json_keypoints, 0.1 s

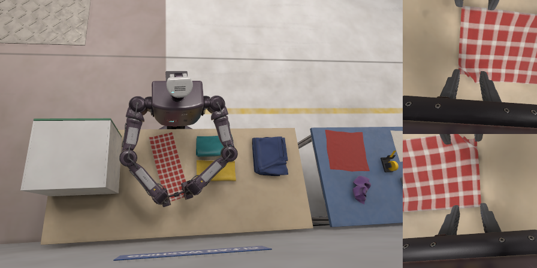R 563 -84 929, -8 16 -98, 97 25 -3, 36. L 533 31 929, 0 -17 -99, -97 -24 4, 34. Base. Camera 713 -46 2686, -32 12 -94, 7 99 10
{"right": {"points": [572.1, -102.6, 1047.0, 535.9, -90.5, 929.8, 590.1, -76.7, 927.8]}, "left": {"points": [532.7, 51.2, 1047.4, 506.5, 24.3, 930.2, 559.2, 37.6, 928.0]}, "base": [0.0, 0.0, 0.000]}

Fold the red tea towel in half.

{"right": {"points": [580.7, -101.3, 1020.0, 543.1, -90.7, 903.1, 597.5, -77.4, 900.3]}, "left": {"points": [541.7, 48.7, 1019.4, 513.1, 22.3, 902.7, 565.9, 35.2, 899.5]}, "base": [0.2, 0.0, 0.000]}
